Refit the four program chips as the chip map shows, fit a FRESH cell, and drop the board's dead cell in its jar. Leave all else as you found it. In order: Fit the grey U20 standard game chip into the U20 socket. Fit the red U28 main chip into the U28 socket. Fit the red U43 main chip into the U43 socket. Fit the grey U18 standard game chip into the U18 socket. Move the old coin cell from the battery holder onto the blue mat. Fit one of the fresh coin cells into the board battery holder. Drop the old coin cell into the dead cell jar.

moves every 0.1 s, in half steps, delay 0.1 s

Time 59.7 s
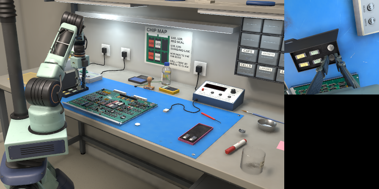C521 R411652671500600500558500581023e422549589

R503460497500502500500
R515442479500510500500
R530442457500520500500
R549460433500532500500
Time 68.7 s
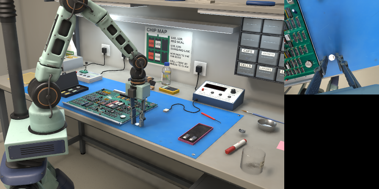C521 R496653559500600500580501440031e437521536

hold
hold
hold
hold
R500500500500500500490
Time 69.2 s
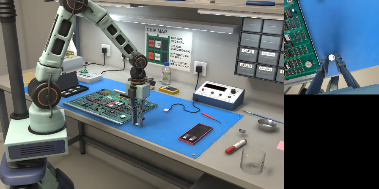C521 R496653559500600500580501440023e437521536

hold
hold
hold
hold
R500480500
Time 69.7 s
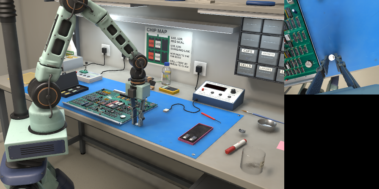C521 R496653559500600500580501440023e437521536

R502456498
R506430491498504498500
R517418477499510494500
R541428452498522489500
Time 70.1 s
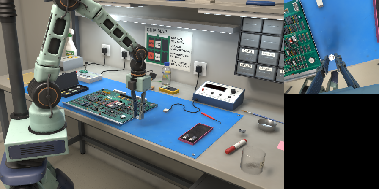C521 R498639557502600500578498437023e429518531

R563448428497534483500
R576470414498538479500
R577482406501542478500
R580488405501542476500
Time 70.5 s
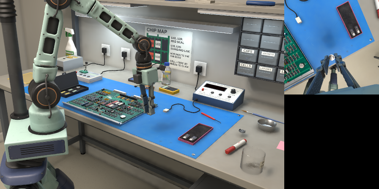C521 R513631538516599497556489418023e427517527

R579490409503540476500
R579488410505540477500
R579488407507542475500
R579488407508542473500
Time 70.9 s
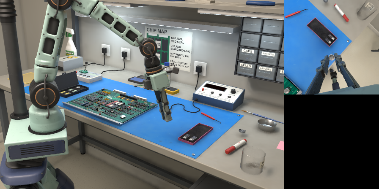C521 R529628518531595494527485405023e431518525

R579488407508540473500
R579486409512538474500
R581486407514538472500
R584490412514534474500
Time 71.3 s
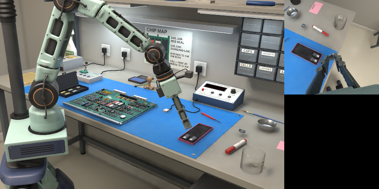C521 R547626498546588490495491401023e440521523

R588494423511528478500
R591500440508520483500
R585504457504512489500
R564506477
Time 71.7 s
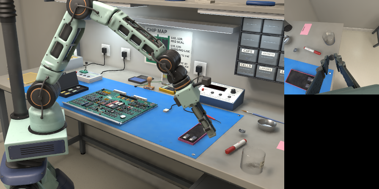C521 R565625483555583487478499402023e453527518

R545506491501502496500
R523502499
hold
R502500500
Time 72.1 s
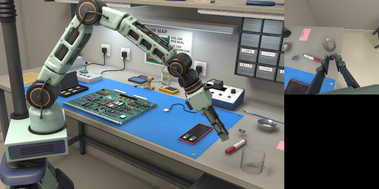C521 R571626482556582487477500403023e458530517

hold
hold
R500500502
hold
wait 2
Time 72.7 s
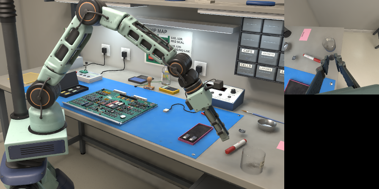C521 R571626482556582487477500403023e458530518

R517504497
R538506494
R561514491
R574518489
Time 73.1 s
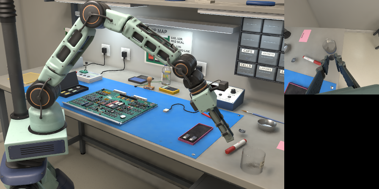C521 R579627481555582487477500403023e464535517

R576524488
R570528488500498498500
R553524491
R534518495
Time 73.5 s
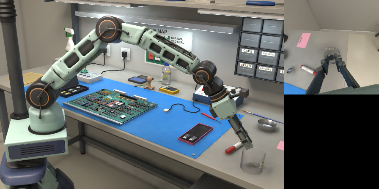C521 R594633478555583488478500402023e476546514

R517508497
R507504497
hold
hold
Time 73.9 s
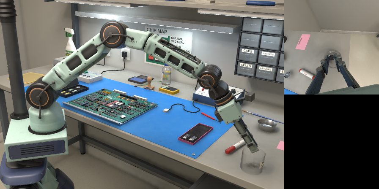C521 R596634477556582488478500402023e478549513

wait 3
R500500500500500500510
R500500500500500500509
hold
hold
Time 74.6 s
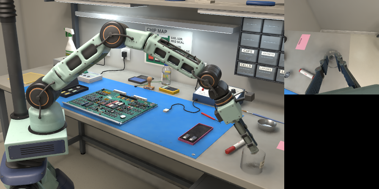C521 R596634477556582488478500402032e478549513

hold
hold
hold
R483494504499500504503
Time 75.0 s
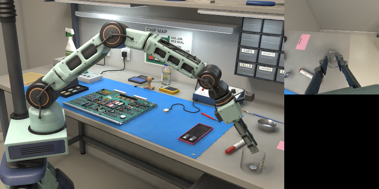C521 R596634477556582488478500402032e478549513

R461484508501500506507
R438474513504500511500
R419468515505500515505
R410464520503500517500
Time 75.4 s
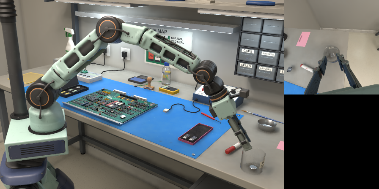C521 R586630479551585489478500402041e470540515

R408464521502500519504e448454524
R410466518504500519500e451460520
R419468517504500517500
R436474513503500513500
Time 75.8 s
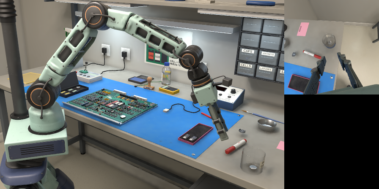C521 R567623484540591491478500402048e458530520

R459486510502500511500
R481494504
R494498501501500504503
hold
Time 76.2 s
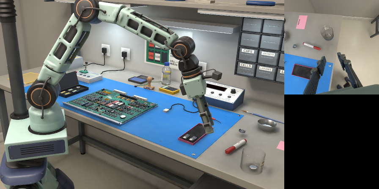C521 R559619486535593492478500402048e455528520

R500502500500500500500
hold
hold
hold
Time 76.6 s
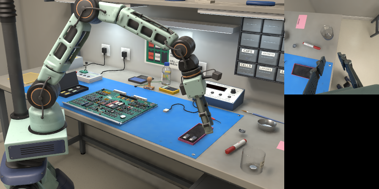C521 R559620486535593492478500402051e455528520

hold
hold
hold
hold
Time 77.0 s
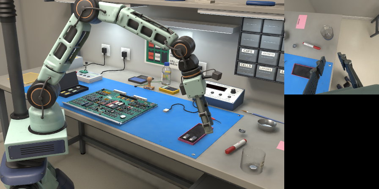C521 R559620486535593492478500402051e455528520

hold
hold
hold
hold
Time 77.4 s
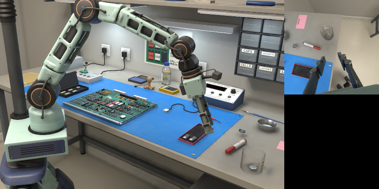C521 R559620486535593492478500402051e455528520

done
